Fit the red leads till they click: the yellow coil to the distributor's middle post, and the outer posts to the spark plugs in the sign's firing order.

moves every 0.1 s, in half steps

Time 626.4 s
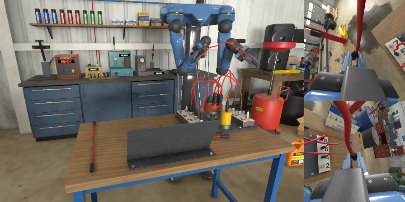C517 R567532549453553429438423484018e562557638 L664538548540555426441577525018e650559650

R560564531499514456500 L495596472511524542500
R559564526499514456500 L495592472511524542500
R557566526497514456500 L493590471511524542500
R554566523497514456500 L493588471511524542500
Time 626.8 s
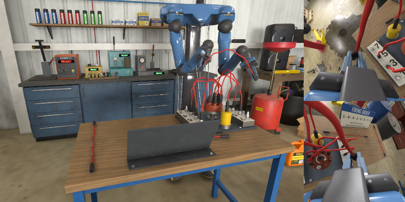C517 R580546556466565433415448493018e561559643 L663559542506569428426552543018e655560652

R549568517497512458500 L493586471511524542500
R544572512494512459500 L491586473511524542500
R540578507493514459500 L486586474511524542500
R532580498490514460500 L483584471510524540500
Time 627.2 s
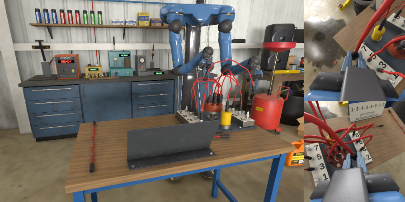C517 R590563559480571433403477503018e556560650 L661578535471571436423522560018e660558648

R522578489491514464500 L479582471510522538500
R512572478493510471500 L472572472509516529500
R504564470495508480500 L470562471505512520500
R498552470496504491500 L472548474
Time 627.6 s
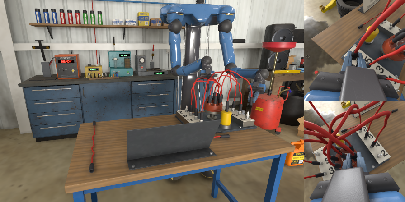C517 R593579554490571431401498513018e552561655 L656594529447565445429501570018e664555638

R496536476497500497500 L478534482501502502500
R497518487 L488518491
hold
hold
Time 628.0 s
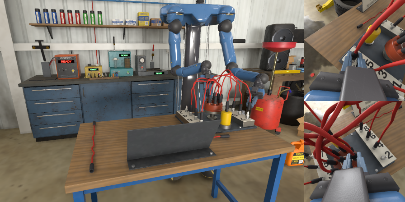C517 R593584551491570430401500513018e552561655 L653599526446564446429500571018e664553635

hold
hold
hold
L498498499
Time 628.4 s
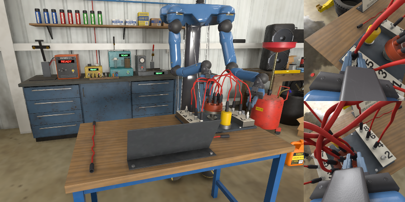C517 R593584551491570430401500513018e552561655 L653599526446564446429500571018e664553635

L498498499
hold
hold
R500502500501502498500 L500506500499500502500
R498508499502502499500 L500512500
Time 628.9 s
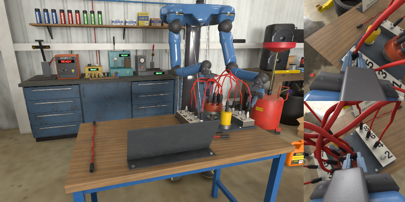C517 R593584551491571430401500513018e552561655 L653600526446564446429500571018e664553634

R498516499 L500518500
R498522501 L500522500
R498526501 L499526502
R500526500 L499526502
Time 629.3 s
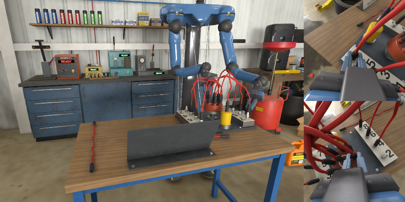C517 R592589551490571430401500514018e551561655 L653604526445564446429500571018e664553634

R500526500502500501500 L502526501502500499500
R500528500504500499500 L502528499505500497500
R501538498508500500500 L503540497505500495500
R503546497513500499500 L505546495506500493500
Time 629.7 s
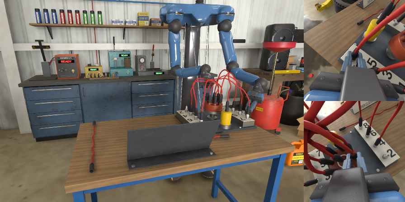C517 R592591551490570429401500514018e551561655 L653607526445564446430500571018e665551631

R503552497 L506550493508498492500
R501554496515500500500 L506548493510498492500
hold
L506548493
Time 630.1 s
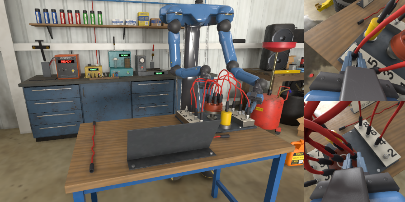C517 R592592551491570429401501514018e552561654 L653608526446564446430501571018e665551630

hold
hold
R501528498510500501500 L503530495507498496500
R500512500506500502500 L502512499504498499500
R500500500 L502500499502500501500
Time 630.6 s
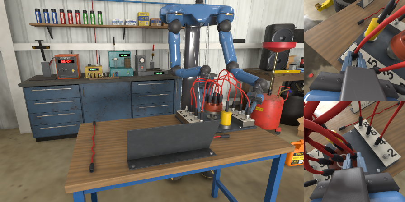C517 R592592551490570430401500514018e551562655 L653608526445564446430500571018e664552632

R500490500502500501500 L502492501
R502488501 L502490501500498500500
hold
hold
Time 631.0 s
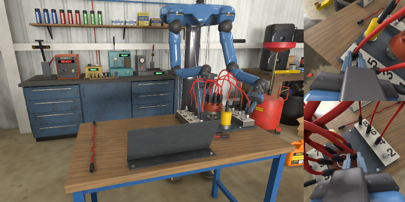C517 R592592551490572431401499514018e551562655 L653608526445565447429499571018e664553633

R501488502
R501488502498500501510 L502490501498500501510
R502492501496500501509 L500492500498500501509
R502496501 L500494500
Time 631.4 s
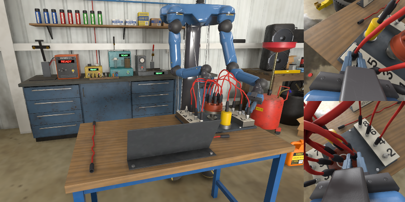C517 R592592551489572431401499514018e551561655 L653608526445565447429499571018e664553633

R502496501496498499500 L500496500
hold
R498506501
R499504502
